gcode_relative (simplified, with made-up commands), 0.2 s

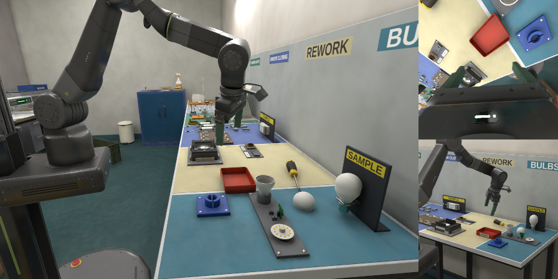R 568 -253 991, 6 29 -96, -75 -62 -23, 110. Camera 309 -865 1169, 29 91 -29, 95 -31 -2

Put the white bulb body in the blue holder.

G91 G1 X10.1 Y-20.4 Z-10.6 A-4.6 B-3.1 C6.5 S110.0
